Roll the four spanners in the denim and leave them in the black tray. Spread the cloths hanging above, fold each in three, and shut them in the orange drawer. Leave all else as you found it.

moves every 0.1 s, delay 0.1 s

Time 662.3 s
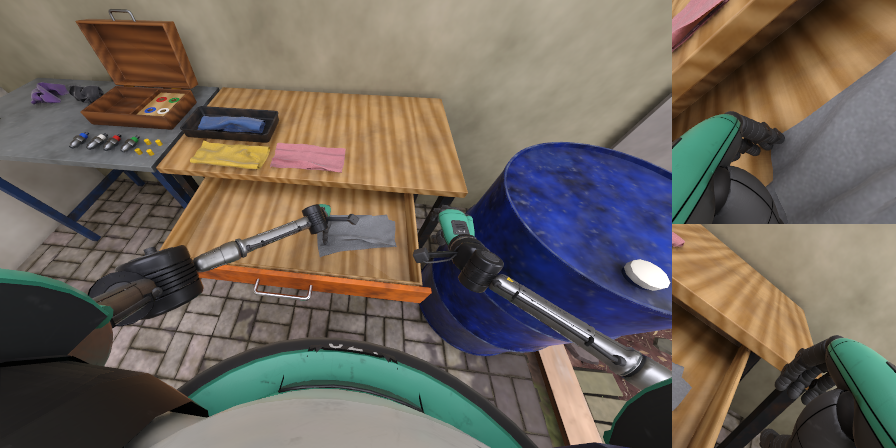C556 R569632335506590544512456589038t515520624i521573625m504573625r487574622l472575610e612577226 L491667361500600500498500400096t515510623i521398625m504394625r487394622l473398604e429589284 E507553

L500502496t500493501m500512500r500511500
L499502496t500495500i500504498m500505500r500504500
L499501496i500500499m500504500r500504500
L499501496t500496500i500501500m500501500r500505500l499500500
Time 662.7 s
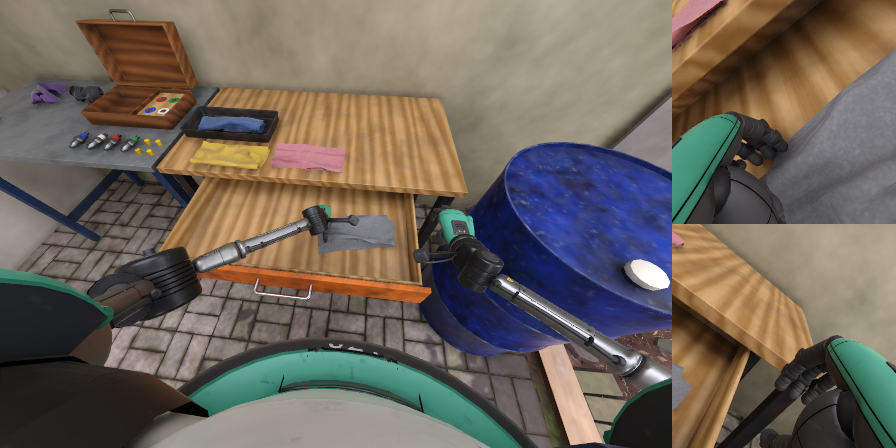C556 R569632335506590544512456589038t515520624i521573625m504573625r487574622l472575610e612577226 L491667360500600500498500400076t515499624i521408626m504407625r487407622l473410609e429589283 E507553

L499502496t501484501i500507501m500505500r500506500l499501500
L499501496t501478499i500512500m500508499r500505500l499501500
L499501496t501484500i500508500m500506500l499500499
L499502498t501492499i500505499m500505500r500506500l499502499
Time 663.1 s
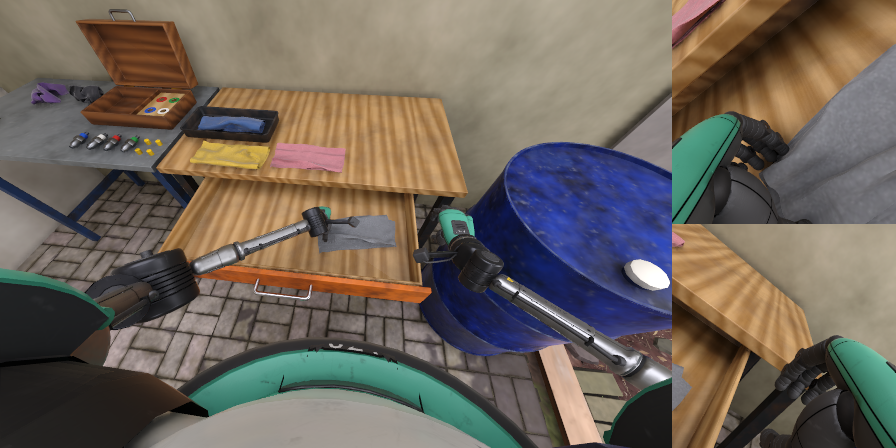C556 R569632335506590544512456589038t515520624i521573625m504573625r487574622l472575610e612577226 L491667359500600500498500400059t515487625i521415626m504412625r487413622l473415610e428589283 E507553

L499501498t500498499i500504499m500506500r500510500l499506499
L499501498t500500499i500503500m500506500l499507499
Lt500501500r500506500l500505499
Li500501500m500503500r500504500l500503500
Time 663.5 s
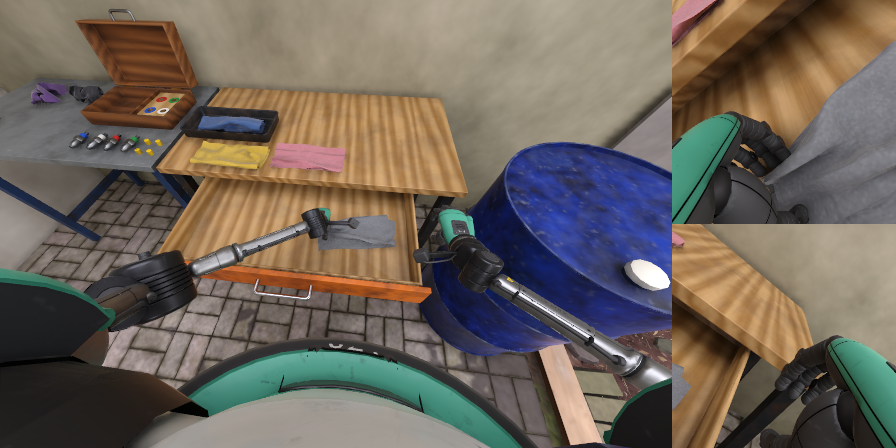C556 R569632335506590544512456589038t515520624i521573625m504573625r487574622l472575610e612577226 L490667357500600500498500400044t516480623i521421625m504420625r487423622l472421610e427590282 E507553

Ll500502500
Li500501500r500502500l500502500
hold
L500499500
L500498500498500500500t499502501r500499500l500499500
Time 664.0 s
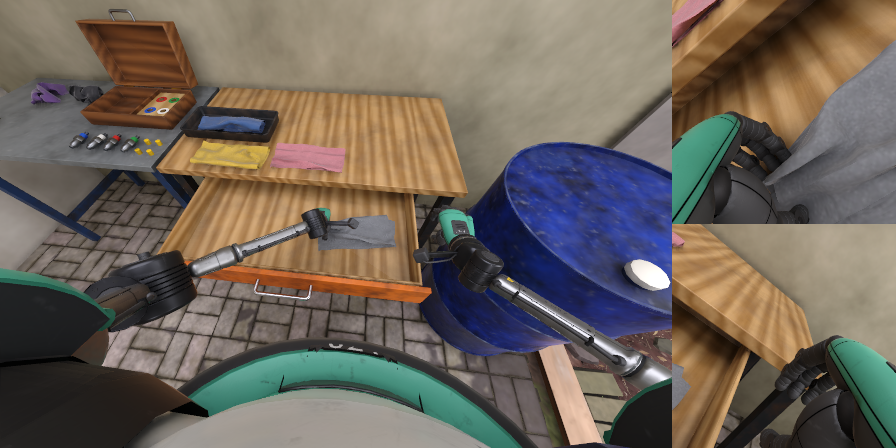C556 R569632335506590544512456589038t515520624i521573625m504573625r487574622l472575610e612577226 L490667357500600500498500400043t516480624i521422625m504423625r488427622l473425609e427590282 E507553

L500496500496500500500t499503501i500501500r500496500l500496500
L500494501494500500500r500495500l500495500
L501493501493500500500t500502500
L501494499493500500500
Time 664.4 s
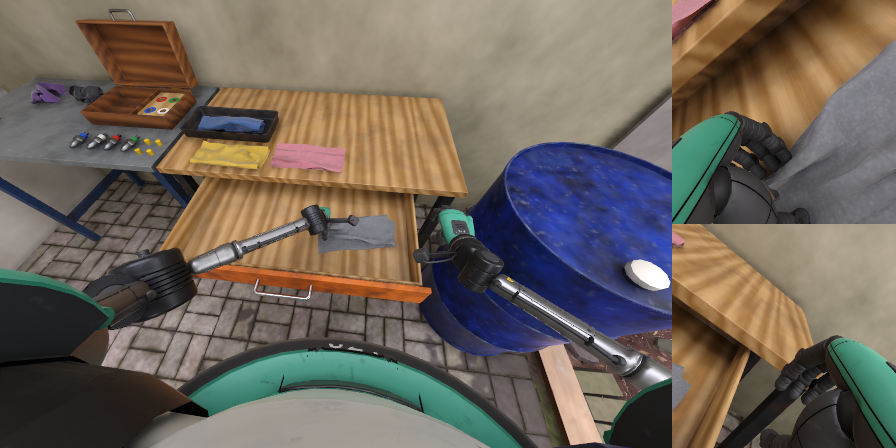C556 R569632335506590544512456589038t515520624i521573625m504573625r487574622l472575610e612577226 L490666357500600495498495400045t515483624i521423625m504423625r488424622l473422609e427589283 E507553

L501497497495500500500
L501498494497500500500
L501499492
L501500490
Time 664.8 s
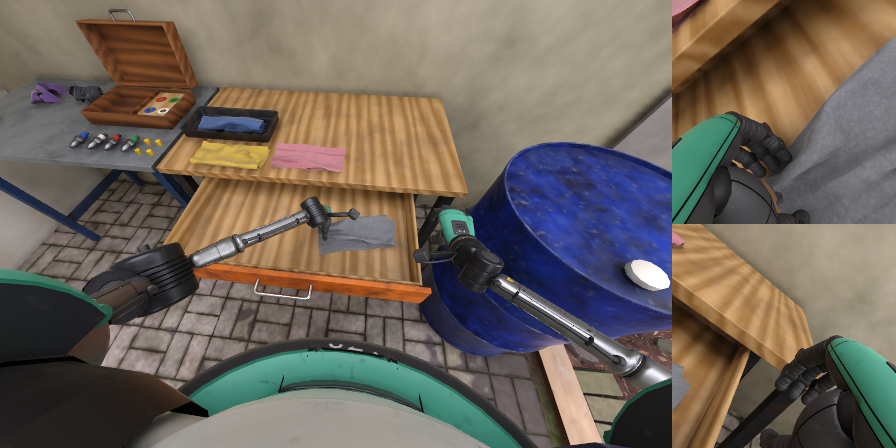C556 R569632335506590544512456589038t515520624i521573625m504573625r487574622l472575610e612577226 L491665356500599487498487401046t515484624i521423625m504423625r488422622l473420609e427588284 E507553

L501500490499500500500
L501500490
L500500492
L501500492
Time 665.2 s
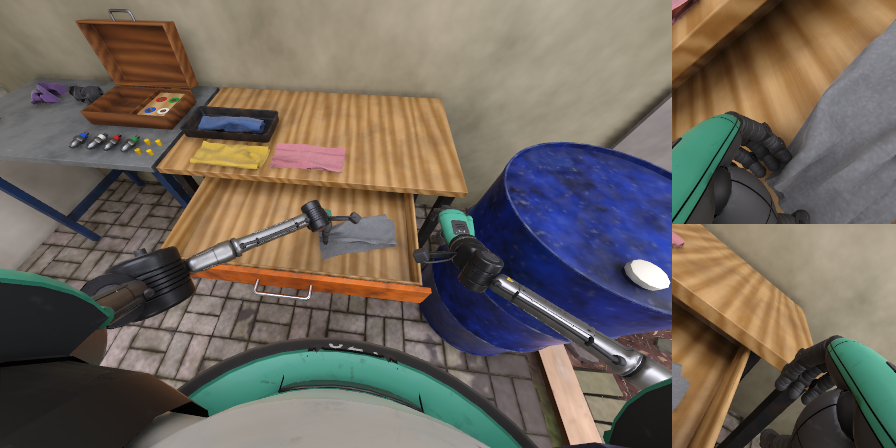C556 R569632335506590544512456589038t515520624i521573625m504573625r487574622l472575610e612577226 L491664352500599486498486401046t515484624i521423625m504423625r488422622l473420609e426589283 E507553

L501500491
L500500491
L500500493
L500500495
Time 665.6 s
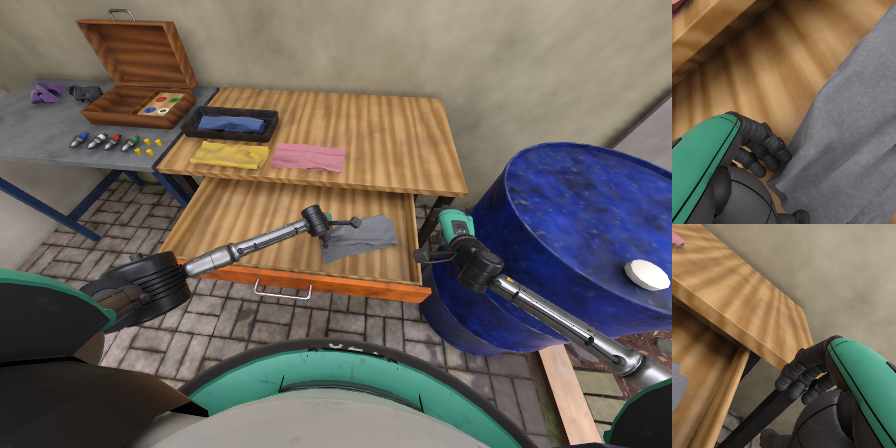C556 R569632335506590544512456589038t515520624i521573625m504573625r487574622l472575610e612577226 L491665348500599486498486401046t515484624i521423625m504423625r488422622l473420609e424589281 E507553

L500500496
hold
hold
hold
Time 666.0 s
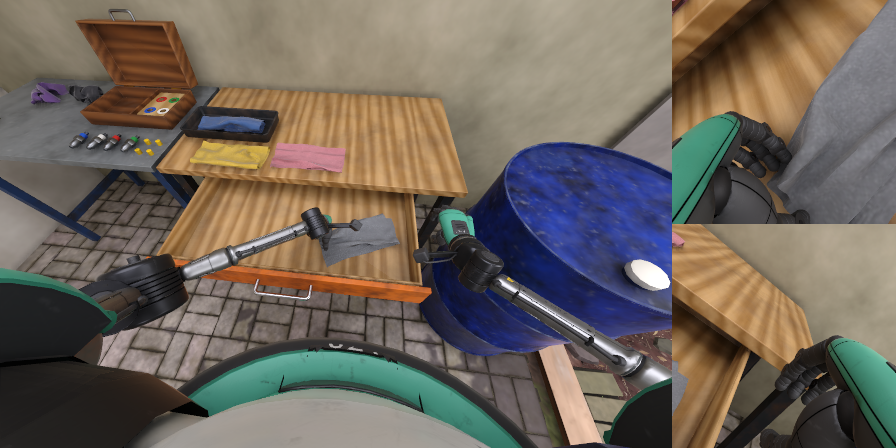C556 R569632335506590544512456589038t515520624i521573625m504573625r487574622l472575610e612577226 L491665346500599486498486401046t515484624i521423625m504423625r488422622l473420609e424590280 E507553

L500496501502500500500
L500491501505500500500
L499487501507500500500
L498486500509500500500
L496485500509502500500e487496497
